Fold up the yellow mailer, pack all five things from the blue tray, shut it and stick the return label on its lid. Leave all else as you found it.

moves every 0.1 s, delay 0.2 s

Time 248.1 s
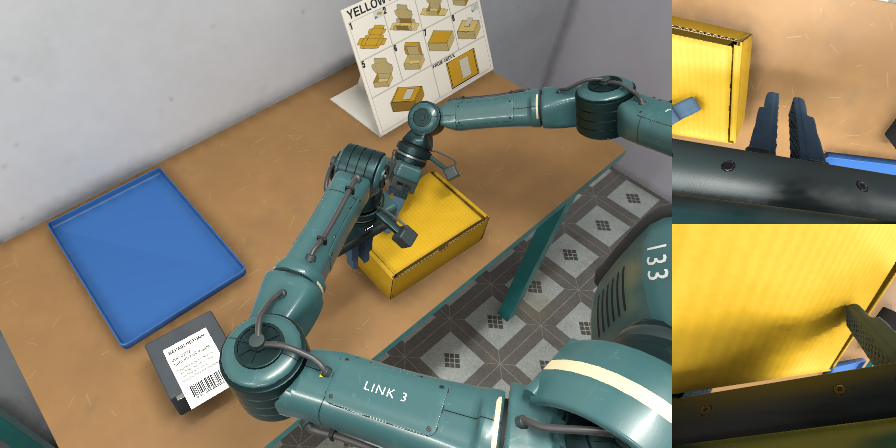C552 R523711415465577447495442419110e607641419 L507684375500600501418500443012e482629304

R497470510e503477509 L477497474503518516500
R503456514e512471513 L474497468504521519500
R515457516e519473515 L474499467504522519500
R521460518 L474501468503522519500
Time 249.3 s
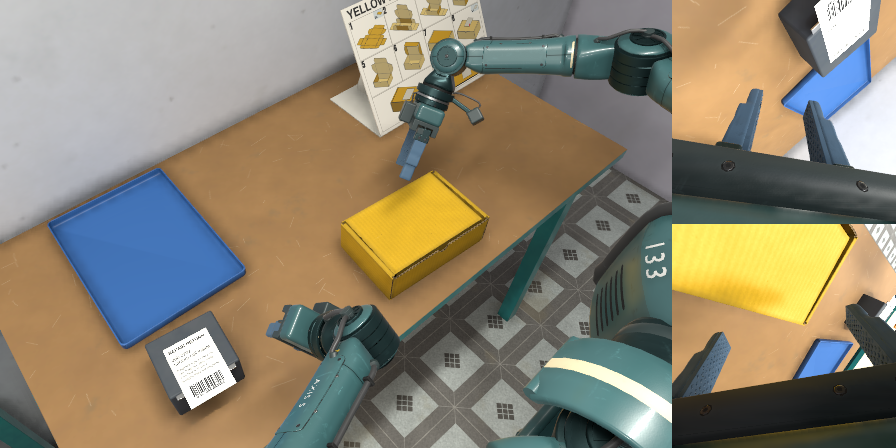C552 R531685425466579450494445417110e619625427 L477685339446573541425436515040e480622253

L474500469504522520500
L478502474504519517500
L482504478503517513500
L484506482502515511500
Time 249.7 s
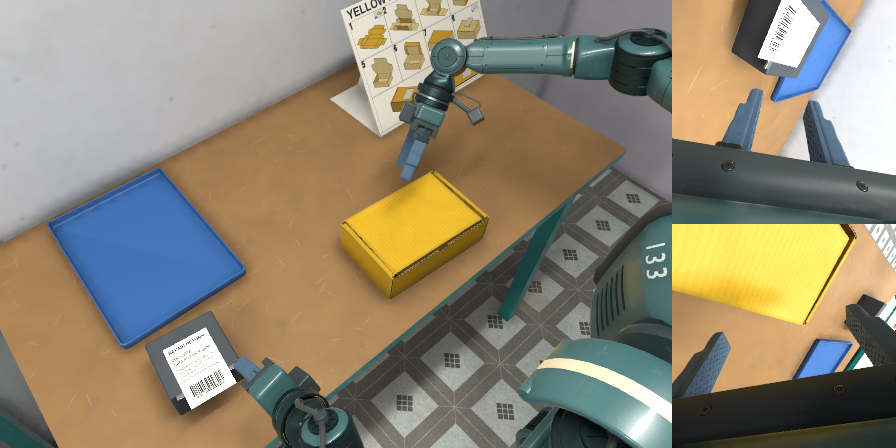C552 R531685425466579450494445417110e619625427 L465685325444553563455416531040e493618227

L484523488501510509500
L485538498500506506500
L491529503
hold
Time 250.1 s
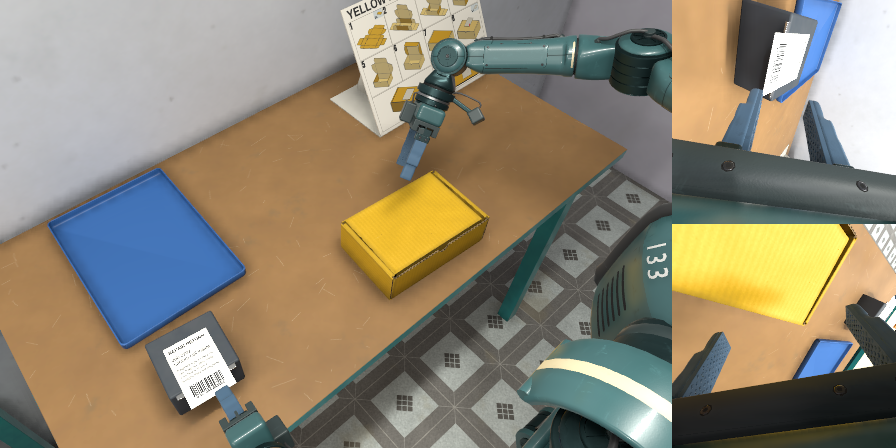C552 R531685425466579450494445417110e619625427 L458692318449543574475410535040e498616222

L501500500500500500500
hold
hold
hold
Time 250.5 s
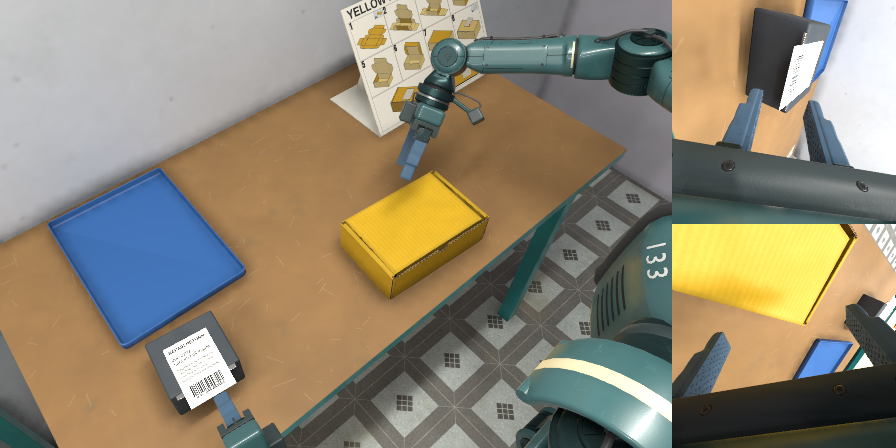C552 R531685425466579450494445417110e619625427 L456697319450542576477409535040e493619227

hold
hold
L500499499
hold
hold
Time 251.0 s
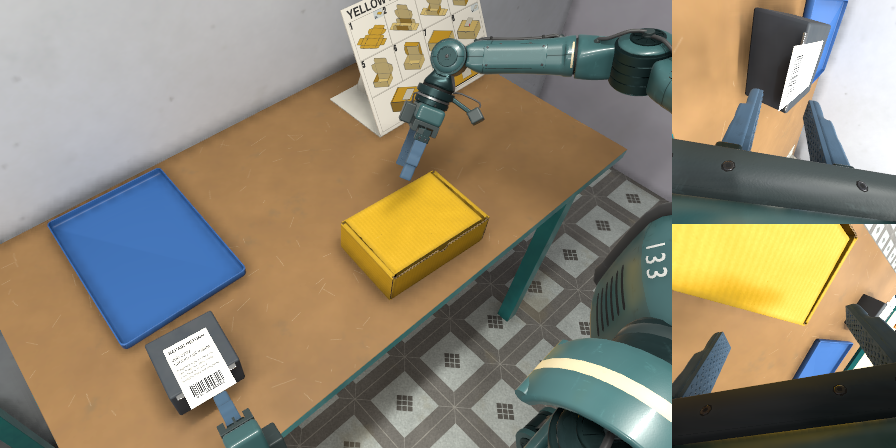C552 R531685425466579450494445417110e619625427 L456697319450542575477409535040e493619227

hold
L494501508
L487503515
L484503518
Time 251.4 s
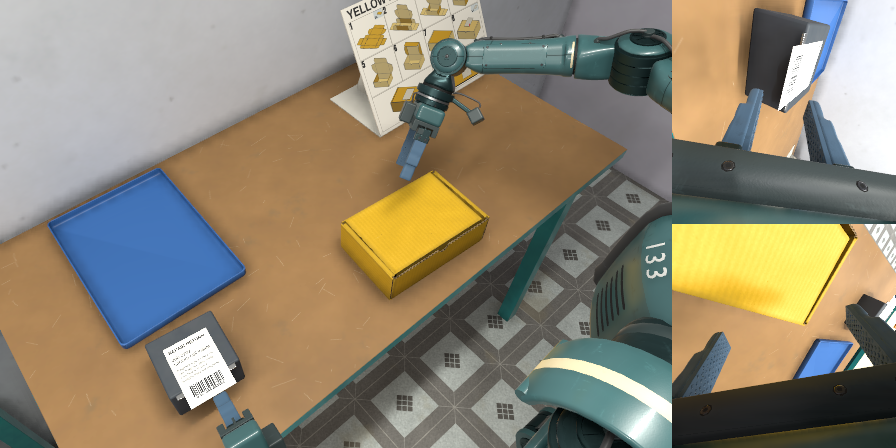C552 R531685425466579450494445417110e618625427 L456697319450542575477409535040e494619226

L485503516
L491502510
hold
hold
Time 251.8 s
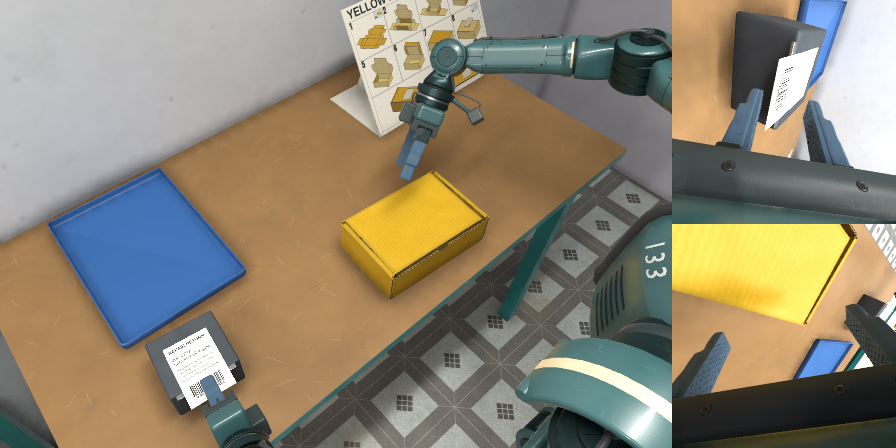C552 R531685425466579450494445417110e618625427 L450698326450542576477409535040e489621233

hold
hold
hold
L500501499
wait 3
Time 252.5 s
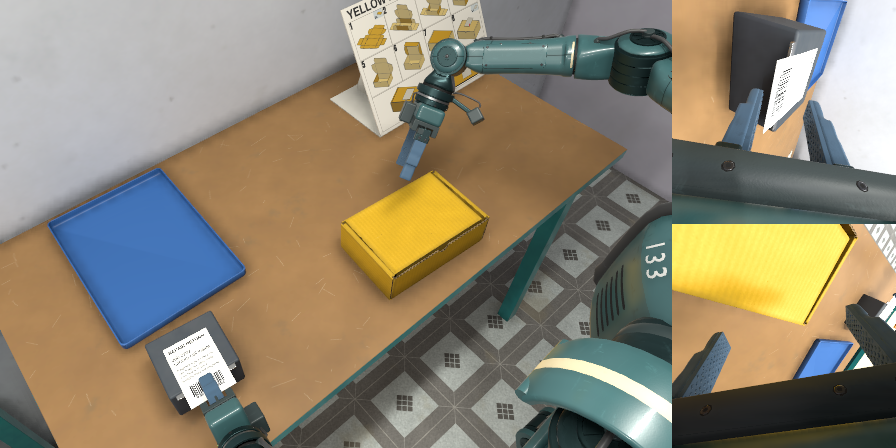C552 R531685425466579450494445417110e619625427 L449698327450542576477409535040e489621233

L500500500500500500460
hold
hold
hold
hold
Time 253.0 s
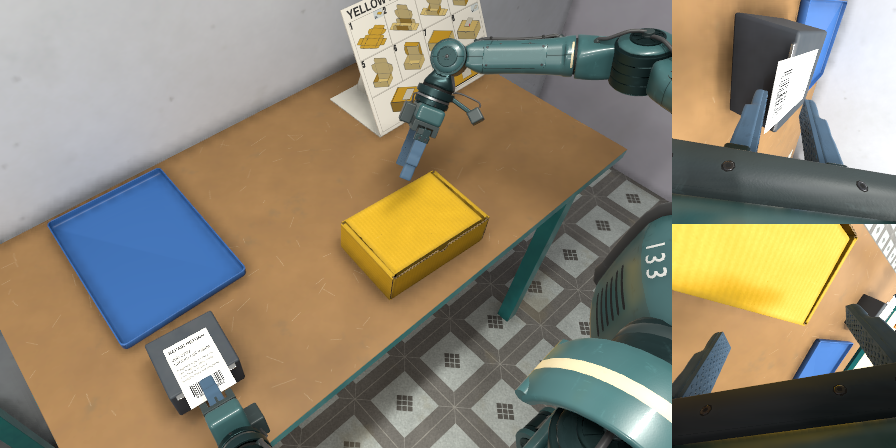C552 R531685425466579450494445417110e618625427 L449698326450542576477409535028e489621233

hold
hold
L500502499500501500500
hold
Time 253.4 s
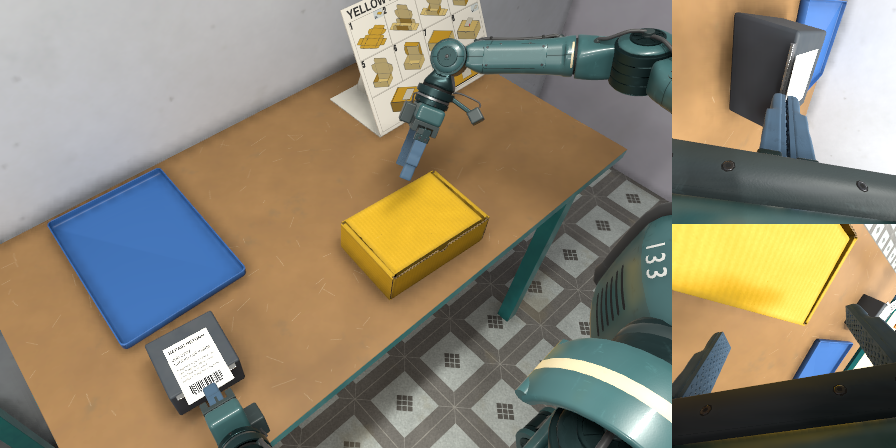C552 R531685425466579450494445417110e618625427 L449698327450542576477409535000e489621233

hold
hold
L500489500
L500476501
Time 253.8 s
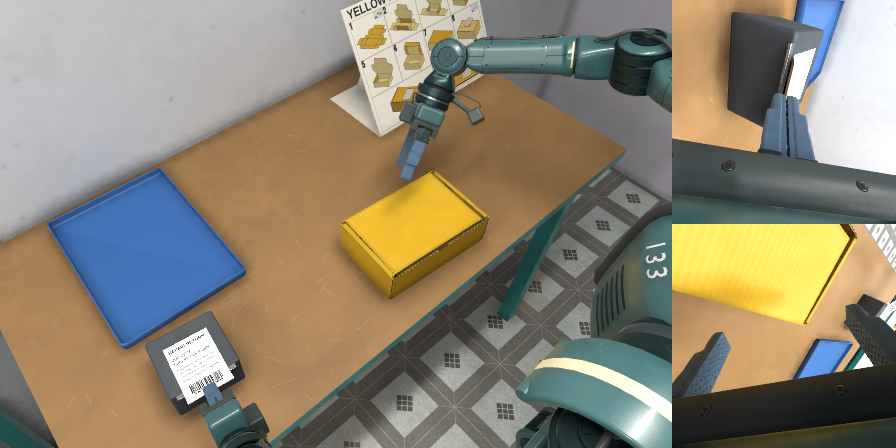C552 R531685425466579450494445417110e619625427 L449697327450541576477409534000e489621233

L500469501
L499469502
L499470503
L499471502
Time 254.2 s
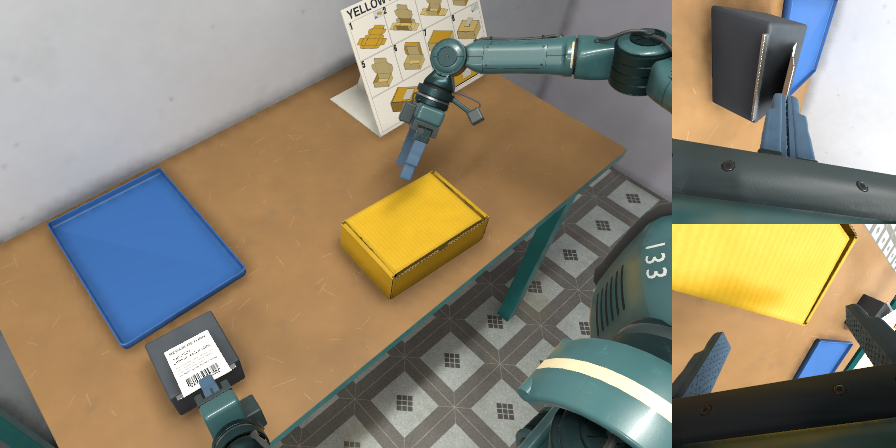C552 R531685425466579450494445417110e618625427 L449689327450542576477409535000e492619228

L500482501501500501500
L500494501
hold
hold
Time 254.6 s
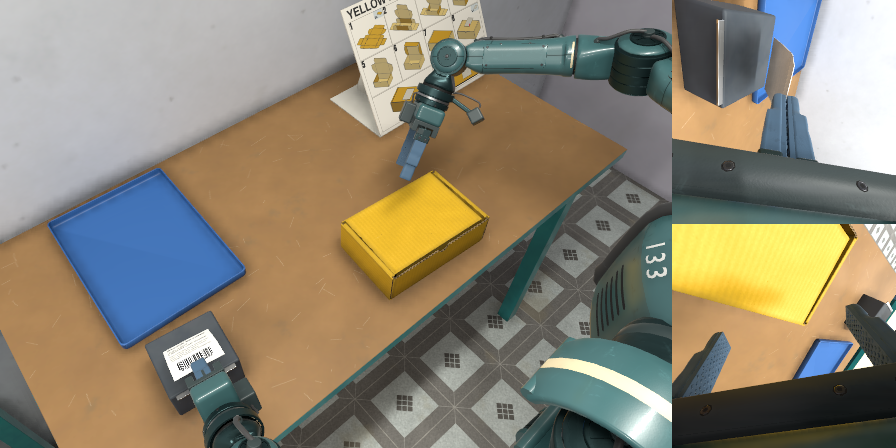C552 R531685425466579450494445417110e618625427 L449678327450542576477409535000e496616224

hold
hold
R507501503503506496460 L516500514
R514502506506512491460 L533500529501499500500
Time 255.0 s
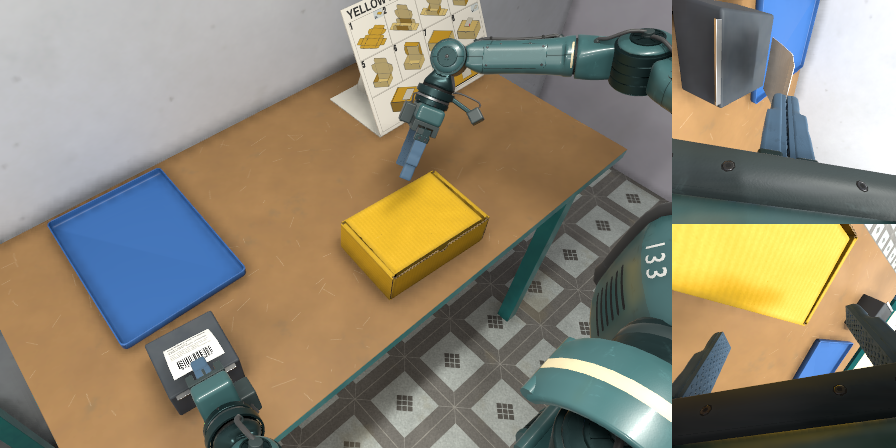C552 R531685425466579450494445417110e618625427 L449678327450542576477409535000e496617224

R516502508507514490460 L539501533
R516502507506514490460 L538501533501499501500
R516502507506513490460 L538501533e479510534
R516502507507513490460 L539500533e479509539
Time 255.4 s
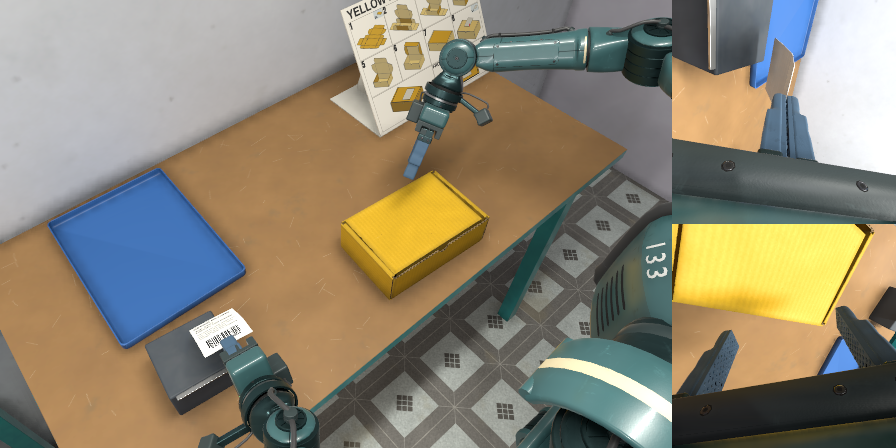C552 R536686427468586461476453415088e624621429 L460678337449541576477409534000e491619230

R515502507507514490460 L538500533501499501500
R516502507506514490460 L539501533
R516502507506514490467e499485500 L537501533501499500500
R516502506506514489500 L538501533
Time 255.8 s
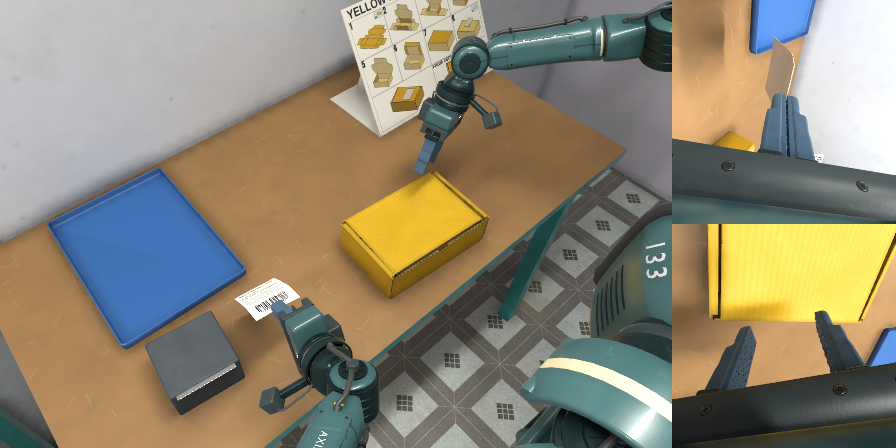C552 R543687430475594477452467418052e627615430 L477678352448540576478408533000e482624247

R515502506506514489500 L538500534501500500500e497518558
R516502507506514490500 L538500533501499501500e501517559
R516502507507513490500 L538500533501499501500e507519557
R515502506506512490500 L538501533e513519554
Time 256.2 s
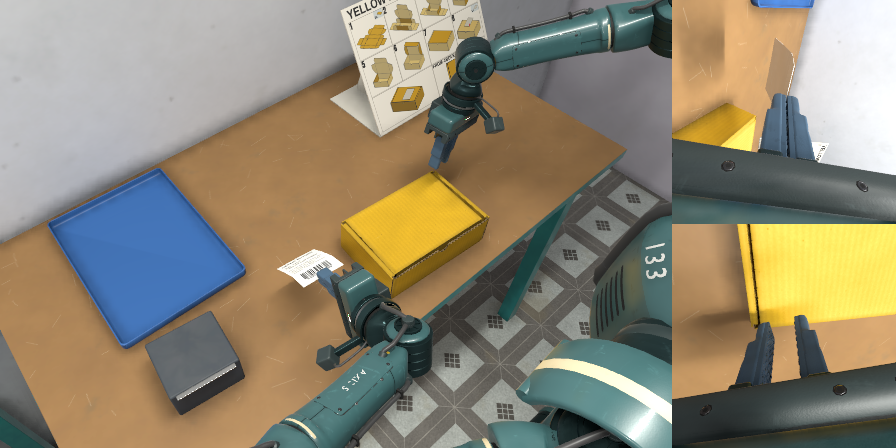C552 R550688433488599490432484429019e627609429 L494679367447539576478408532000e478632271

R509501503504508494500 L539503532501500500500e518519552
L539503531e522518550
L540505529e526518546
L540505529500500500500e530517543
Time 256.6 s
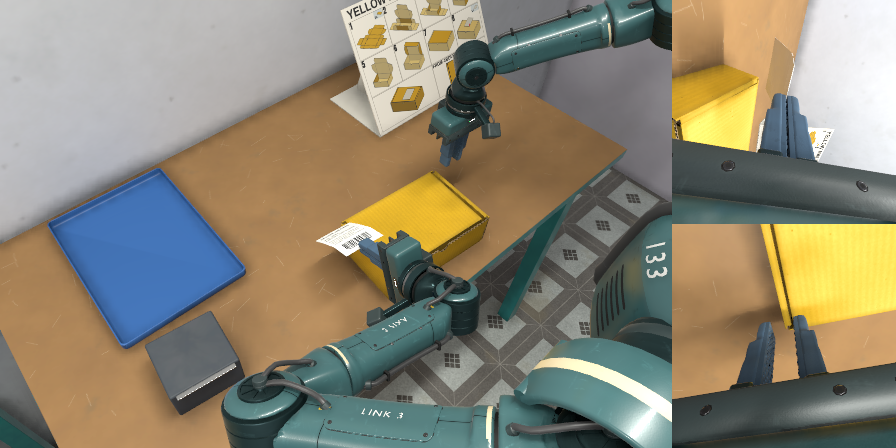C552 R556688436499600500419500441019e626605429 L511679382446537576479407530000e483641296

L541506529e532515540
R497501498 L540508527e534514536
R482505487 L536515523e533515528
R465509474 L530522517e530516520
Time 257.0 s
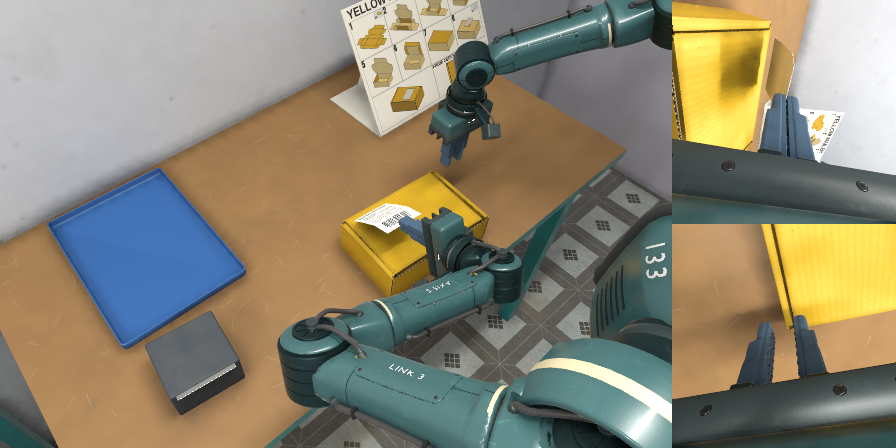C552 R556688436500600500419500441019e626605429 L529682395446537575479407530000e496648316

R457511467 L519523506502500501500e521514509
R458512469 L508521497503500502500
R465520474 L504519494503501502500
R475528481 L504518494503501502500
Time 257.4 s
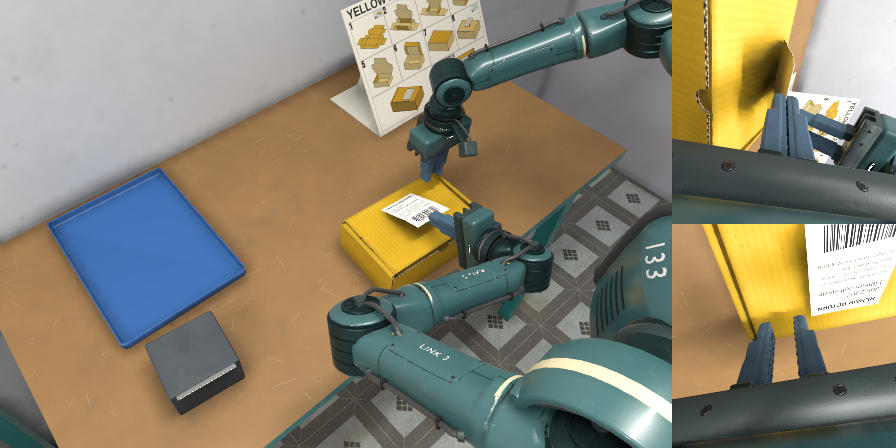C552 R543692427500600500419500441019e613608426 L542690403445536575479407529000e508655325

R487523490 L502511497
R496514497 L501503499501500500500
R500509500 L500500500
R500508501
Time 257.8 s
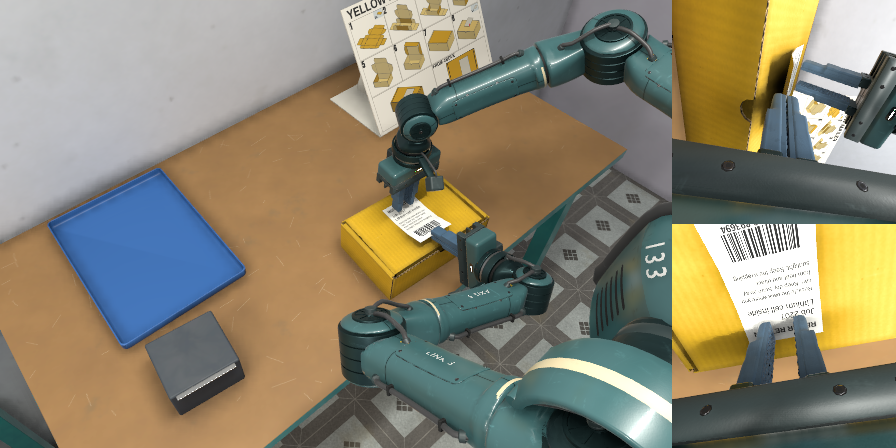C552 R532701418500600500419500441019e600615420 L543697400444531577482405525000e511659324

R500508501
R501507501499500500500
hold
hold
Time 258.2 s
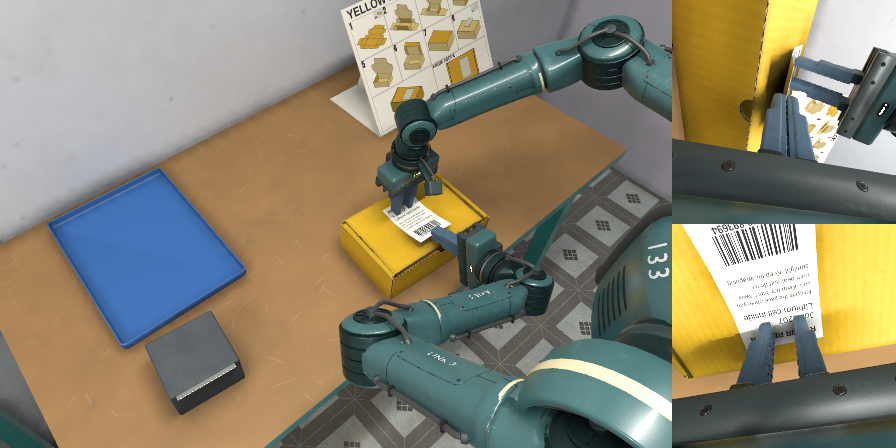C552 R532703418500600501419500441020e600617420 L543697401444530577482405525000e511659324

L500501500500500500514
L500500500500500500509
L500500500
hold
